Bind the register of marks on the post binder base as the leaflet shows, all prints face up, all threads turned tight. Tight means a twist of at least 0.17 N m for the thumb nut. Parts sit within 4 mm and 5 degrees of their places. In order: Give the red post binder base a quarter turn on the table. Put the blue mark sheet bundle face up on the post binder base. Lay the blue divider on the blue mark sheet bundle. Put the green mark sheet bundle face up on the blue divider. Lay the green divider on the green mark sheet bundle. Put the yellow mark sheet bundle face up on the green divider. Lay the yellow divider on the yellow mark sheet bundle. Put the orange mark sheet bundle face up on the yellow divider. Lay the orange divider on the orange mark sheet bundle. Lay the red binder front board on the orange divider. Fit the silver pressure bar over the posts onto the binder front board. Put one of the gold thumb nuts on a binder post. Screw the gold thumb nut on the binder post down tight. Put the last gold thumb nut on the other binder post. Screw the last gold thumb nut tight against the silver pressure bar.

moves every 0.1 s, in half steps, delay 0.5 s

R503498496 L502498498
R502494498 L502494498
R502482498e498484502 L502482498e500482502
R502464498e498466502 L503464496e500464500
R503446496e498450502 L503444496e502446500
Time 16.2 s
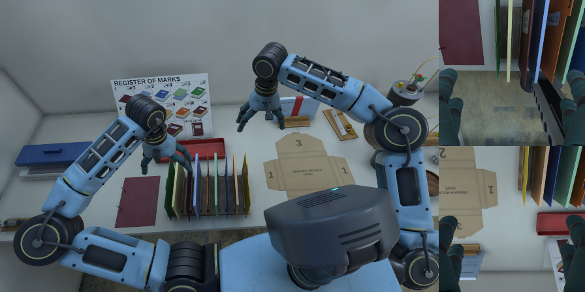C554 R528637371500600500400500495112t519434631i519566631m481566631r481434631e590595327 L457645340500600500600500505112t519566631i519434631m481434631r481566631e415612280

R503432496e494444499 L503432496e502438502
R503432496e494442499 L503432496e502438502
R503434496e496444499 L502434498e502440502
R502442498e498446502 L502440498e502442502
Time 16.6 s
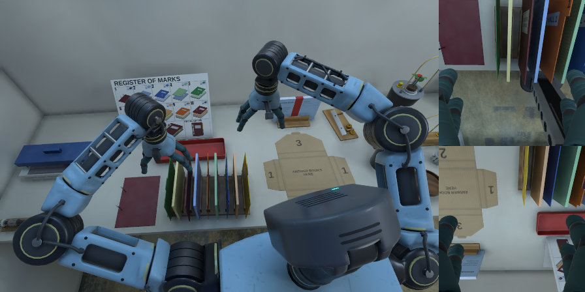C554 R528634371500600500400500495112t519434631i519566631m481566631r481434631e590593327 L457643340500600500600500505112t519566631i519434631m481434631r481566631e415610280

R502446498e500446502 L502444498e500444502
R502454498e502446502 L502454498e498446500
R503470496e502460502 L503470496
hold
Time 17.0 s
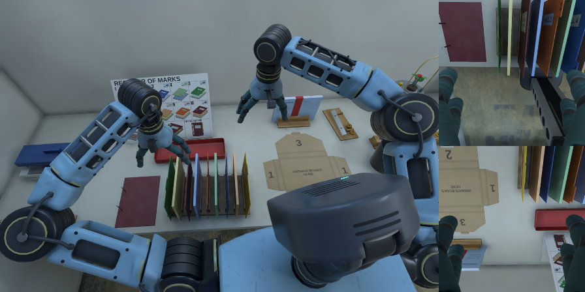C554 R528623371500600500400500495112t519434631i519566631m481566631r481434631e589584327 L457632340500600500600500505112t519566631i519434631m481434631r481566631e416600280

hold
hold
hold
R504500499500498500500
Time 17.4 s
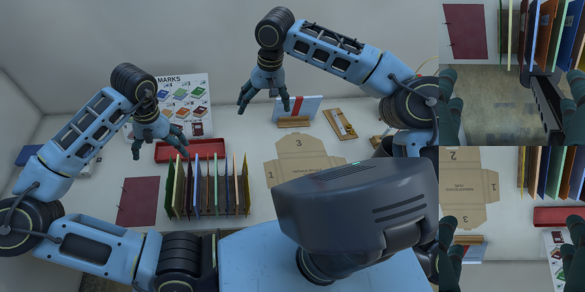C554 R528616371500600500400500495112t519434631i519566631m481566631r481434631e590575327 L457624340500600500600500505112t519566631i519434631m481434631r481566631e415592280

R505512497500488500500
R507536497496466497500
R507566495495436495500e510544531 L502498498
R508596493491406494500e515568544
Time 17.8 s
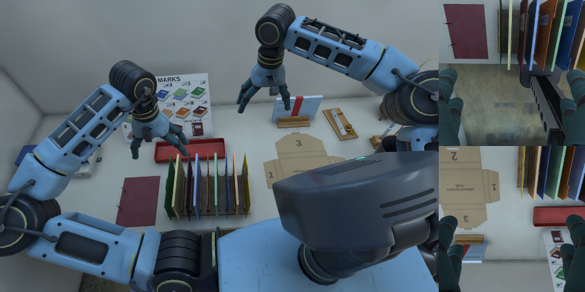C554 R528615371500600500400500495112t519434631i519566631m481566631r481434631e590574327 L457624340500600500600500505112t519566631i519434631m481434631r481566631e415591280

R506618491491380496500e522590552
R507628487492362500500e528604553
R504628482495352505500e531612547
R503618478496354507500e533614538
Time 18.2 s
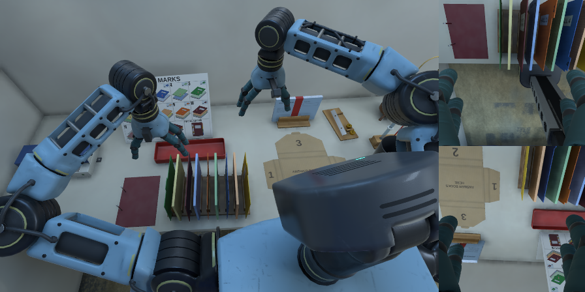C554 R529620371502600498402501479112t519434631i519566631m481566631r481434631e591577329 L457624340500600500600500505112t519566631i519434631m481434631r481566631e415591280

R500602480500366510500e531608527
R500580482502388511500e525592517
R501556486504414509500e520574510
R500534490503446507500
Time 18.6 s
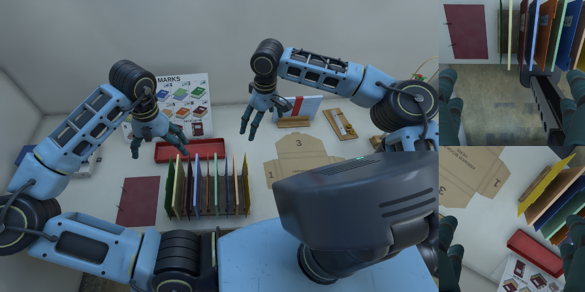C554 R529640370505600496440500420112t519434631i519566631m481566631r481434631e595592338 L457624340500600500600500505112t519566631i519434631m481434631r481566631e415591280

R501516494502472502500
hold
hold
hold
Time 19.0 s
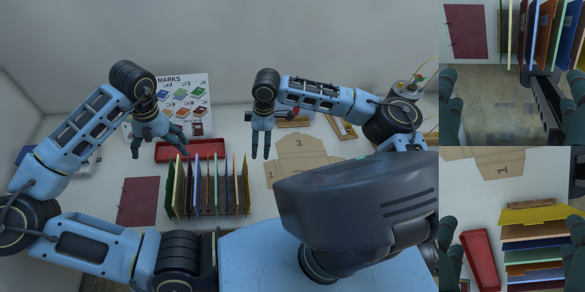C554 R529655367501600499504499400112t519434631i519566631m481566631r481434631e600608341 L457624340500600500600500505112t519566631i519434631m481434631r481566631e415591280

hold
hold
hold
R505498495
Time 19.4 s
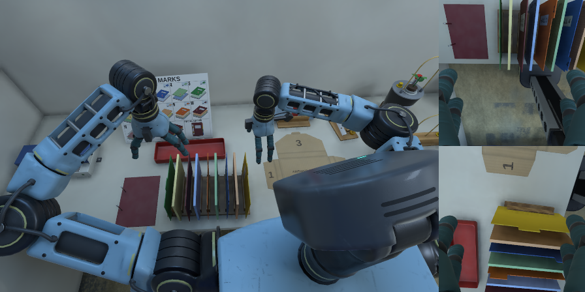C554 R529657367501600499516499401112t519434631i519566631m481566631r481434631e601611342 L457624340500600500600500505112t519566631i519434631m481434631r481566631e415591280

hold
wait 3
L502498498
L503494507502504500500
L507486518505510503500e507494516
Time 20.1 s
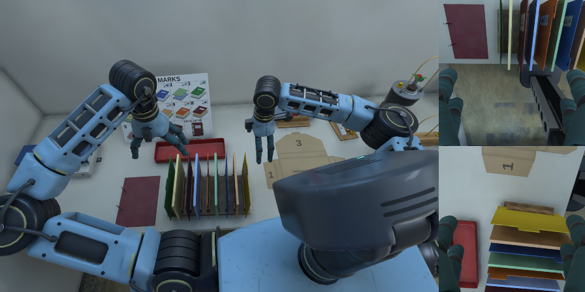C554 R529657366501600499516499401112t519434631i519566631m481566631r481434631e601611342 L457624340500600500600500505112t519566631i519434631m481434631r481566631e415591280

L510478533509518504500e512492529
L518468549513528505500e518490542
L527462565515538505500e523488556
L539458578518548504500e529490567
L553456589518556500500e534498581
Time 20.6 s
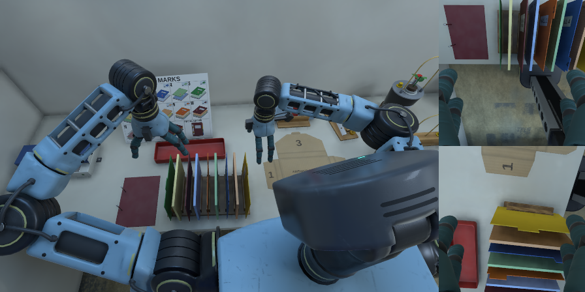C554 R529657366501600499516499401112t519434631i519566631m481566631r481434631e601611342 L457623341500600501600500503112t519566631i519434631m481434631r481566631e416590281

L570460596522562494500e540510592
L583464601521568488500e544528601
L593476603521572480500e549548606
L595488603518574471500e553568607
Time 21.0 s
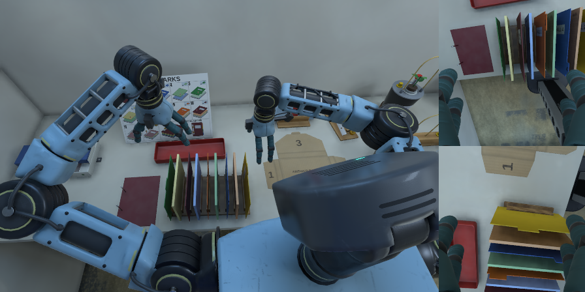C554 R529657366501600499516499401112t519434631i519566631m481566631r481434631e601611342 L460618351498600508599503484112t519566631i519434631m481434631r481566631e419588289

L591506601516570462500e557588602
L580524596514564454500e559608592
L563548591511556445500e557624577
Re498496500 L544574585507546438500e557638559
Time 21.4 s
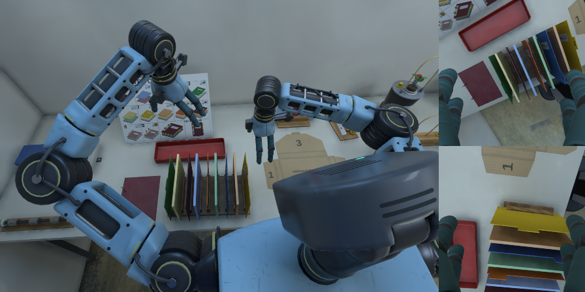C554 R529657366501600499516499401112t519434631i519566631m481566631r481434631e601611342 L472612368507598518587502450112t519566631i519434631m481434631r481566631e426591304

L523600576503536435500e557646540
L507624563499526436500e554644524
L496640548496516440500e550636506
L489650532493508445500e546624493
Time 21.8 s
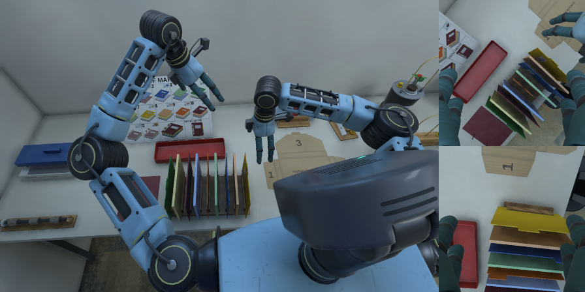C554 R529657366501600499516499401112t519434631i519566631m481566631r481434631e601611342 L486614385536592517561490421112t519566631i519434631m481434631r481566631e435606320

L488648518491502453500e542608484
L489636506492498461500e537590481
L493614496492496470500e528570481
L495582493494496478500e521548486
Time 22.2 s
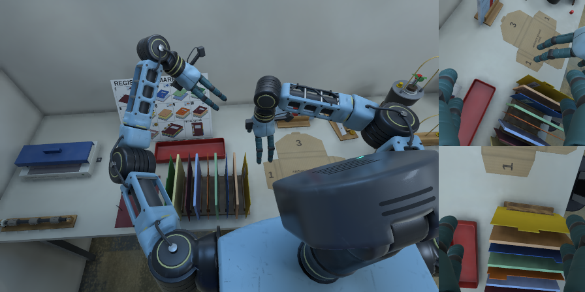C554 R529657366501600499516499401112t519434631i519566631m481566631r481434631e601610342 L489631396568572507539472412112t519566631i519434631m481434631r481566631e443629326

L497550493
hold
hold
L503500496500500500500
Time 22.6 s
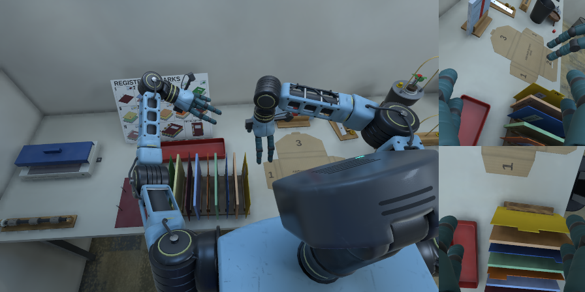C554 R529657366501600499516499401112t519434631i519566631m481566631r481434631e601610342 L487653398584554504530460413112t519566631i519434631m481434631r481566631e449645323

hold
hold
hold
hold
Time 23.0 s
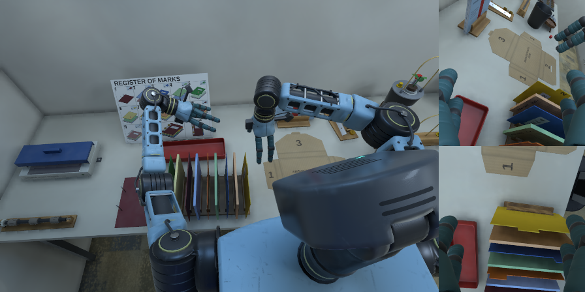C554 R529657366501600499516499401112t519434631i519566631m481566631r481434631e601610342 L487660398587549504529457414112t519566631i519434631m481434631r481566631e451649321

L503496495
hold
L503496495
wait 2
L503498496
B500502500
B499508499
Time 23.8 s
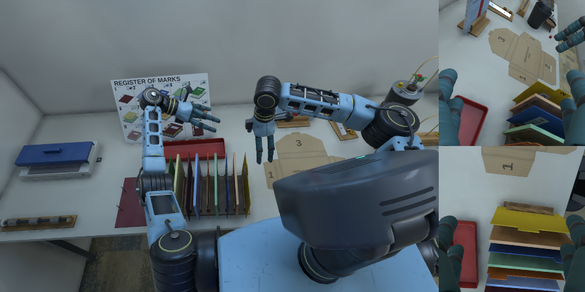C554 R529657366501600499516499401112t519434631i519566631m481566631r481434631e601610342 L487659398587549504528457414112t519566631i519434631m481434631r481566631e451649321

B497514498
B496521498
B495527498
B494534497
B493539496
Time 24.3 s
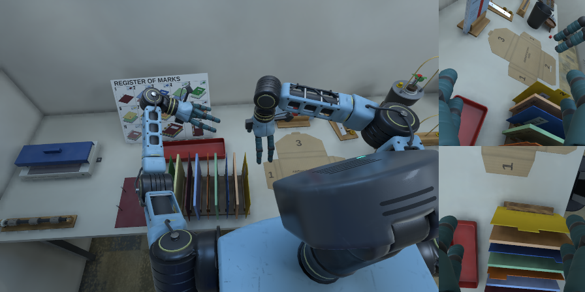C554 R529657366500600499516499401112t519434631i519566631m481566631r481434631e600610341 L487659398587549504529457414112t519566631i519434631m481434631r481566631e449649321

B493544495
B492548495
B491553494
B490557494
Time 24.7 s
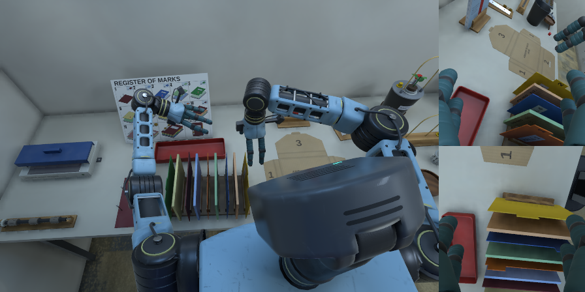C554 R518657364500600499515499401112t519434631i519566631m481566631r481434631e590610338 L477659395587549503528457414112t519566631i519434631m481434631r481566631e439649319

B490560494
B489563494
B489565493
B489566493
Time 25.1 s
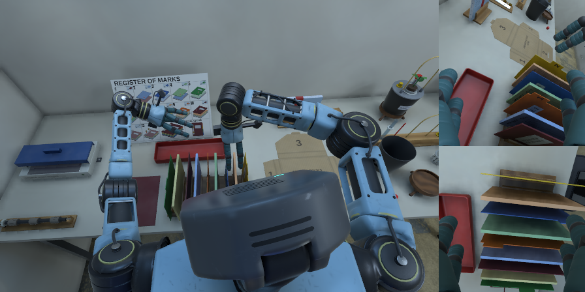C554 R500657360500600499514499401112t519434631i519566631m481566631r481434631e571610333 L459659392587549502527457414112t519566631i519434631m481434631r481566631e420649316

B489567493
B489567493
B489567493
B489566493
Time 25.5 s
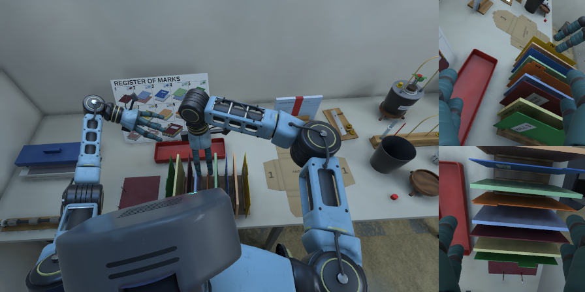C554 R475657355500600499512499401112t519434631i519566631m481566631r481434631e546610327 L435659387587549500525457413112t519566631i519434631m481434631r481566631e395649313

B489564493
B489561493
B490558494
B490554495
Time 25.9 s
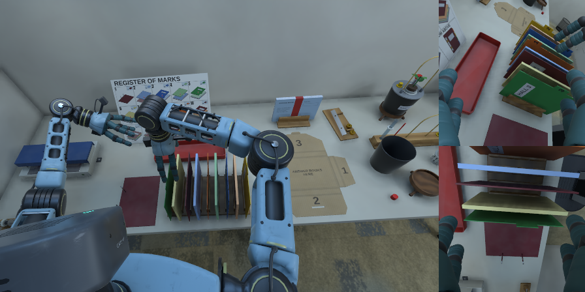C554 R449657350501600499510499400112t519434631i519566631m481566631r481434631e519610321 L409659384587549499523457413112t519566631i519434631m481434631r481566631e368649310

B491550495
B492545495
B493541495
B494535496
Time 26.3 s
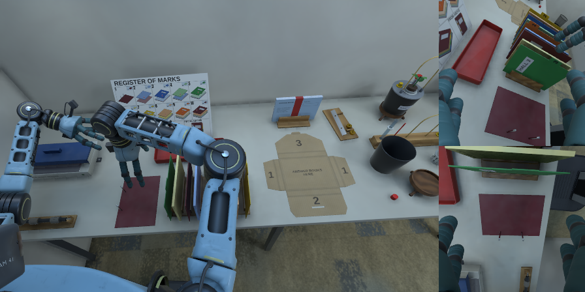C554 R425657346501600499508499400112t519434631i519566631m481566631r481434631e495610315 L385659380587549497521457412112t519566631i519434631m481434631r481566631e343649307

B495529497
B496523498
B497517498
B499510499
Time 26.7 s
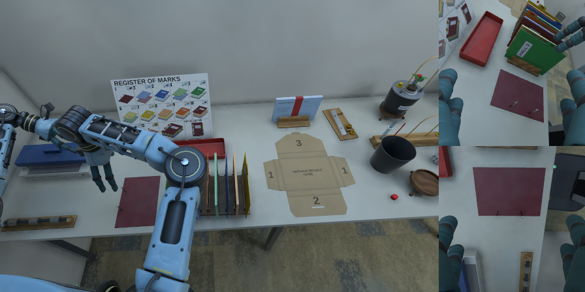C554 R406657343501600499506499400112t519434631i519566631m481566631r481434631e476610311 L368659378587549496520457412112t519566631i519434631m481434631r481566631e324649306

hold
hold
hold
hold
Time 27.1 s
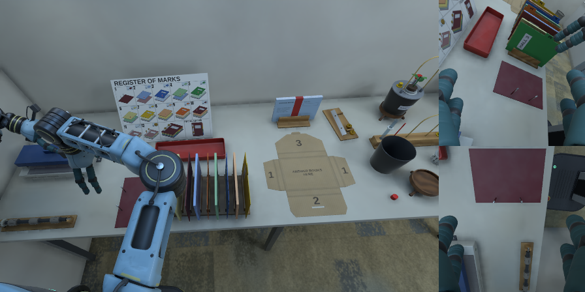C554 R397657342501600499506499400112t519434631i519566631m481566631r481434631e466610309 L358659377587549495519457412112t519566631i519434631m481434631r481566631e314649305

hold
hold
hold
hold
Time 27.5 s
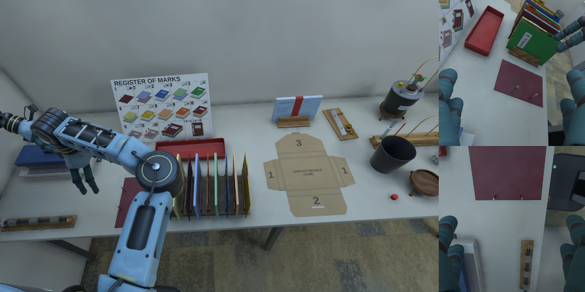C554 R397657342500600499506499400112t519434631i519566631m481566631r481434631e465610310 L358659377587549495519457412112t519566631i519434631m481434631r481566631e313649305

R502504498t500501500i500499500m500499500r500501500
R502530498500502500500t500512500i500488500m500488500r500512500
R500560502
R499582504500504500500t500511500i500489500m500489500r500511500
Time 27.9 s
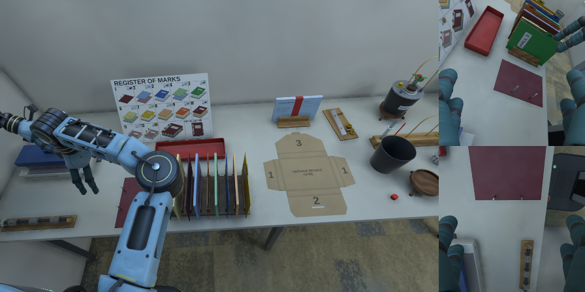C554 R396657342501600499506499400112t519434631i519566631m481566631r481434631e465610310 L357659377587549495519457412112t519566631i519434631m481434631r481566631e313649305

R501592504502504500500t500511499i500490499m500490499r500510499
R501596504502506502500t500511500i500489500m500489500r500511500
R501596504t500511500i500489500m500489500r500511500
R501596504502504500500t500512500i500489500m500489500r500511500e490540500
